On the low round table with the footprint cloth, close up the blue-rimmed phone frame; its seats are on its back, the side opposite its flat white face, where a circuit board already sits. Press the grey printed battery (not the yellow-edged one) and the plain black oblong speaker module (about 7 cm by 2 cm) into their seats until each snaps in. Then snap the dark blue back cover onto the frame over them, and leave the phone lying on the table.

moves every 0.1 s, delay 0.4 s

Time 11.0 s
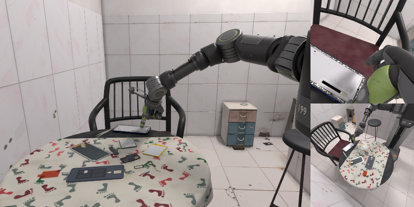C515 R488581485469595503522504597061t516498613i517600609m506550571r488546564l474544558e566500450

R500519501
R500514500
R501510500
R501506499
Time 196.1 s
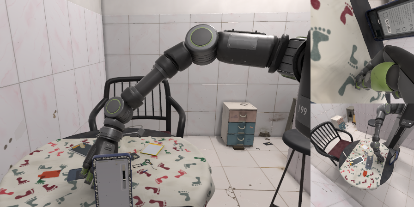C515 R460591382456590507512513402000t511548611i521551609m506550569r488546562l474544556e534501418

Rt509506498i498510507m500497501r500500498e507515512
Rt508500501i497511508r500501498l500501499
Rt506493504i497516509m500498500r500500498l500500498
Rt506490504i498518509r500500498l500500499e508517511
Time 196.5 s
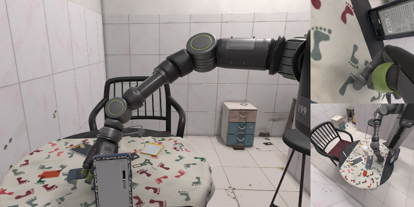C515 R460591382456590507512513402000t509560606i525533598m506556566r488546560l475544554e536507424

R501497499t504488505i498517508m500499500r500501499l500501500
R501487499499503500500t502479507i498524508m500498501r500501501l500500501
R501475499497506500500t502457509i498540509m500496503r500500502l500500503
R502469499496512498500t499446506i497557506m500498502r500499505l500499505e515501522
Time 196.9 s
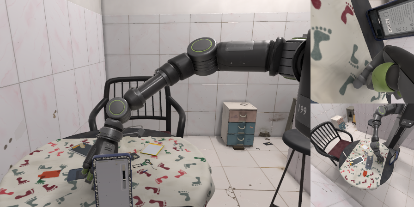C515 R460591382456590507512513402000t510558607i523540604m506555566r488547558l475544553e536508424

R503469498495516497500t504453500i498544497m501498502r500500504
R502471499496519497500t503472497m501498502e517511523
R502470496496519497500t504486498i498511497r500500503e514500516
R503473498496520496500t502495499e512492512
